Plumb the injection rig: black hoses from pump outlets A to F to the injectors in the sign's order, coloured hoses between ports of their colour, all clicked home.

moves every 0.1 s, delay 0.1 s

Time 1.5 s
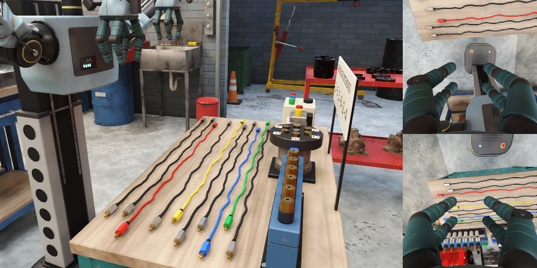C520 R459520438500600500538500593035t519475630i519527631m481527631r481473631e385470418 L476513533500600500462500407035t519526630i519474631m481474631r481526631e474475608

Rt500496501i500503501m500503501r500497501 Lt500504501i500496501m500496501r500504501
Lt500504501 B500499501
B502490504
B505475510
B507461517
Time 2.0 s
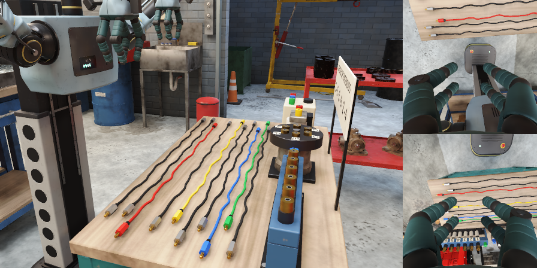C520 R459520438500600500537500593039t519472631i519527631m481527631r481473631e385470416 L476514533500600499463499407039t519528631i519473631m481473631r481527631e473475607

B509452521
B510450522
B509456519
B506469514
B502485506
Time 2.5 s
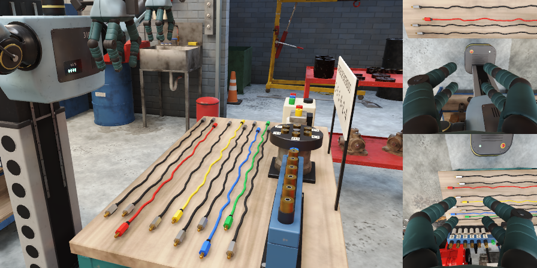C520 R461521417500600501531499595040t519472631i519528631m481528631r481472631e389470394 L471513513500600501469501405040t519528631i519472631m481472631r481528631e464475590

hold
hold
hold
hold
hold
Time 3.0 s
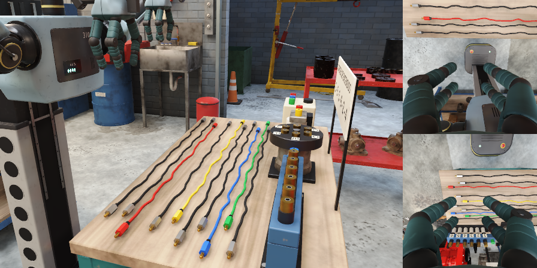C520 R461520418500600500530500595040t519472631i519528631m481528631r481472631e389469390 L471513514500600500470500405040t519528631i519472631m481472631r481528631e462475588

hold
hold
hold
hold
hold
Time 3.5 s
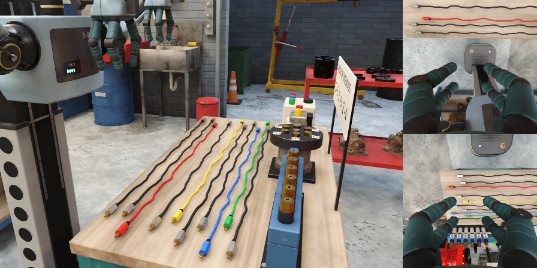C520 R461520417500600500530500595040t519472631i519528631m481528631r481472631e389470390 L471513513500600500470500405040t519528631i519472631m481472631r481528631e462475587

hold
hold
L496501497498501502500
L492504491494502505500
L486506482488502510500
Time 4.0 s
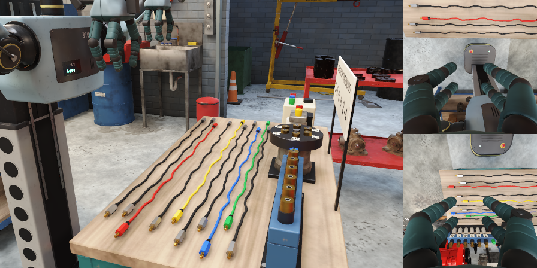C520 R461520417500600500530500595040t519472631i519528631m481528631r481472631e389470390 L471514513499600500470499405040t519528631i519472631m481472631r481528631e462475587

L479507473482503515500
L472505465477503520500
L467500458472502525500
L464491454467499531500e517532508
L465478451462494536500e517539510
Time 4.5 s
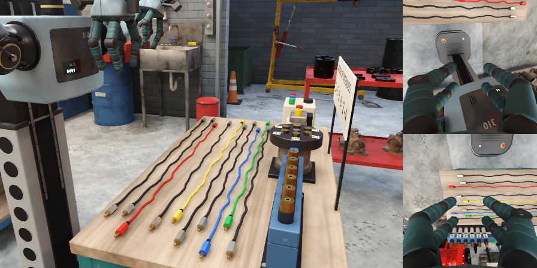C520 R461520417500600500530500595040t519472631i519528631m481528631r481472631e389470390 L459516498473592471471463412040t519528631i519472631m481472631r481528631e466481588

L471465452459489541500e514543513
L484451455458482545500e510545515
L504442462458475548500e506549517
L530439470461468552500
L558446482465461555500
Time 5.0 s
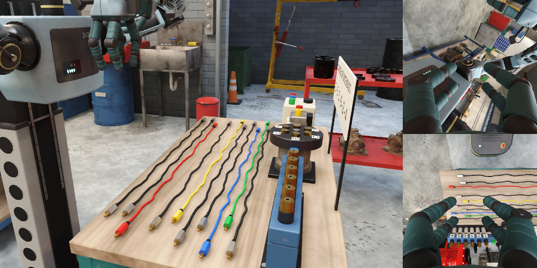C520 R461520417500600500530500595040t519472631i519528631m481528631r481472631e389470390 L450499479445539426519419444040t519529631i519472631m481472631r481528631e472497593

L585464495472454557500
L605491510480448558500
L615523526489444558500
L614552543497442556500e474534524
L602575559507442551500e472527523
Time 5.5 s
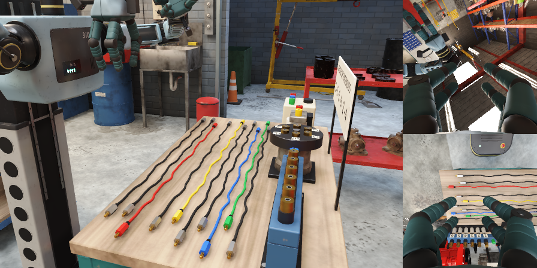C520 R461520417500600500530500595040t519472631i519528631m481528631r481472631e389470390 L492488478514479403592466521040t519529631i519472631m481472631r481528631e467515602

L583591573515445548500e472519519
L563601583517448552500e475512516
L545604590510449561500e480511512
L527602595500445569500e487511507
L505596595494442570500e490512504
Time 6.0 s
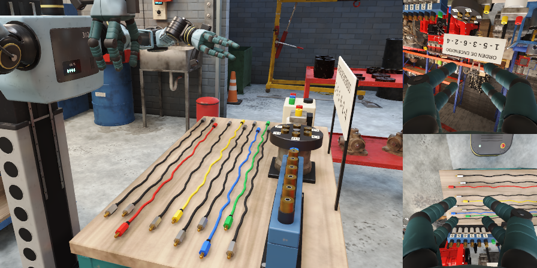C520 R461520417500600500530500595040t519472631i519528631m481528631r481472631e389469390 L524524507574526438560516578040t519529631i519472631m481472631r481528631e455523611

L483586590493440567500e493512502
L465571583495441561500e494513501
L455554573496442555500e495515500
L454536560495445547500e496518498
L459521546495449538500e497517498
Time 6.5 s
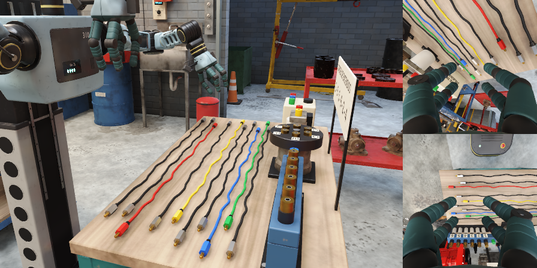C520 R461520417500600500530500595040t519472631i519528631m481528631r481472631e389470390 L516562548541591492445531578040t519529631i519472631m481472631r481528631e451526613

L466511534496456530500e497517498
L473505525498464523500e498514498
L479502518499472517500e498509499
L485501513500481512500e499506499
L490500508500488507500e500503499
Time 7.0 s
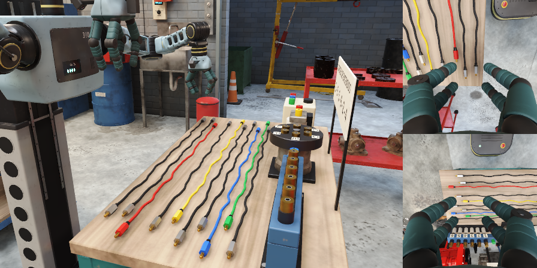C520 R461520417500600500530500595040t519472631i519528631m481528631r481472631e389469390 L504566560506600500407506535040t519529631i519472631m481472631r481528631e449532613

Le500503499
hold
hold
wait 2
R499501501502499499500
R499503502505497498500e496502498
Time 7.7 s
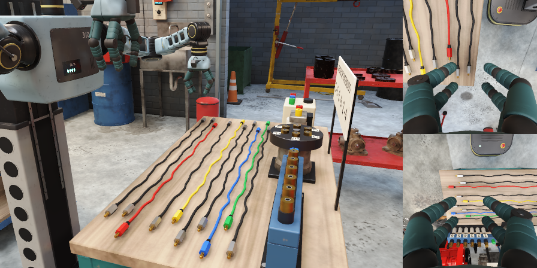C520 R461520417500600500530500595040t519472631i519528631m481528631r481472631e389469390 L501567562500600500403500525040t519529631i519472631m481472631r481528631e448533613

R500505504510495496500e491503496
R501507507516492493500e486505495
R503508510522490489500e481509492
R506507512527489484500e476513490
R510504513530490478500e473517488
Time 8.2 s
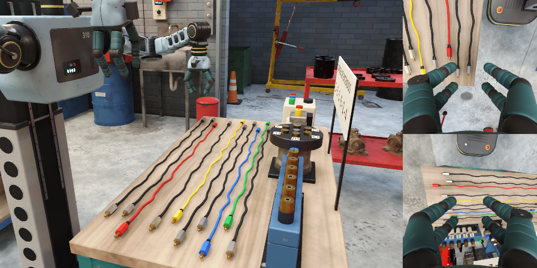C520 R462523420508597521519478596040t519472631i519528631m481528631r481472631e385471388 L501567562500600500403500525040t519529631i519472631m481472631r481528631e448533613

R516499514533491471500e470521486
R521494511534495464500e469527485
R527488505533501458500e469533484
R532485496530509455500e471539484
R535487485526517455500e475544484
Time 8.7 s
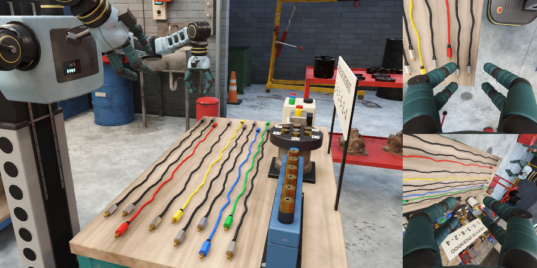C520 R472521426545563563488434574040t519472631i519528631m481528631r481472631e372481383 L501567562500600500403500525040t519529631i519472631m481472631r481528631e448533613

R535496475521526460500e481548485
R533514468515533469500e488550486
R529537468509537483500e494554486
R523560474505538500500e503554487
R516575483506537517500e515552489
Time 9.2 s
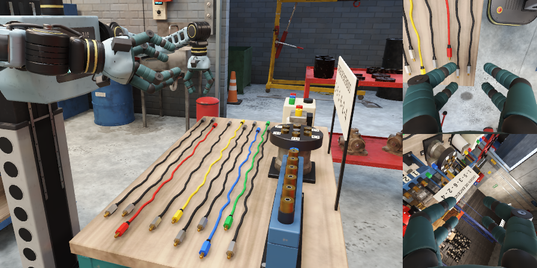C520 R487522416586516549478426563040t519472631i519528631m481528631r481472631e365501376 L501567562500600500403500525040t519529631i519472631m481472631r481528631e448533613

R508580490510534531500
R499575494517533540500
R489564496523533543500e529534496
R481553499526534544500e531527497
R473541503526534543500e533522499
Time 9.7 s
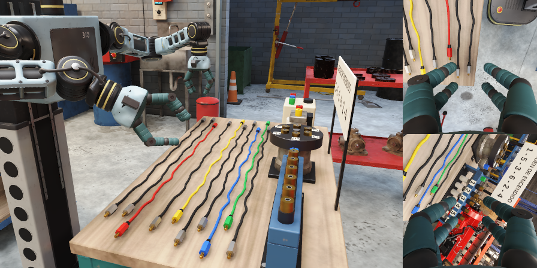C520 R490556409584553506547421539040t519472631i519528631m481528631r481472631e373521373 L502567562500600500403500525040t519529631i519472631m481472631r481528631e448533613

R467531508523532542500e534523501
R461522512519529540500
R458514514515525538500
R457507514511521535500
R459500513507517531500
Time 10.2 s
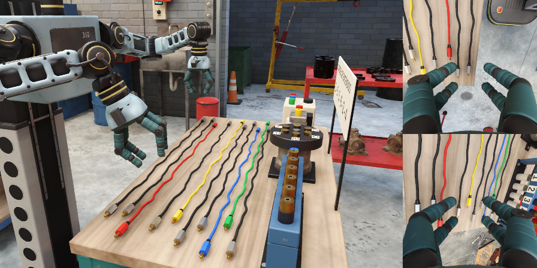C520 R474569413540591501591460489040t519472631i519528631m481528631r481472631e386529373 L501567562500600500403500525040t519529631i519472631m481472631r481528631e448533613

R463496511503513527500e524512505
R468493508501510523500e522512506
R474493506500507519500
R481493503499505514500
R488495502499503509500
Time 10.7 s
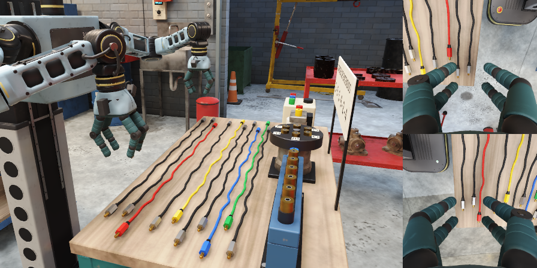C520 R458567417505600501596495473040t519472631i519528631m481528631r481472631e394534375 L502567562500600500403500525040t519529631i519472631m481472631r481528631e448533613

R494497500
hold
R499500500500501500500
hold
hold
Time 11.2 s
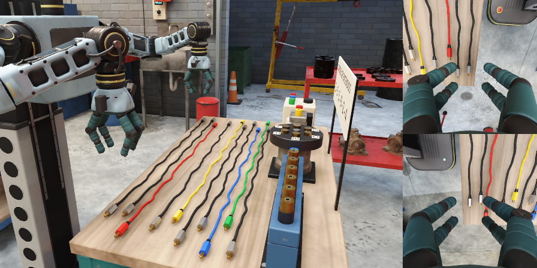C520 R456567417500600500596500471040t519472631i519528631m481528631r481472631e397534375 L501567562500600500403500525040t519529631i519472631m481472631r481528631e448533613

hold
R499504499e500505500 L499504500e501504500
R499510499e500512500 L499510500e501511500
R499516500e500518500 L499516500e501517500
R499516500e501518500 L499516501e500517500
hold
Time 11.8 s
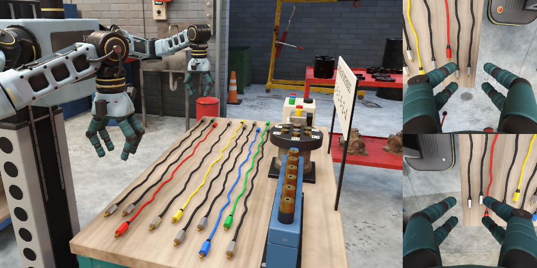C520 R456570417500600500595500470040t519472631i519528631m481528631r481472631e397537375 L502570562500600500403500525040t519529631i519472631m481472631r481528631e448536613

hold
R499500500 L498500500
hold
hold
hold
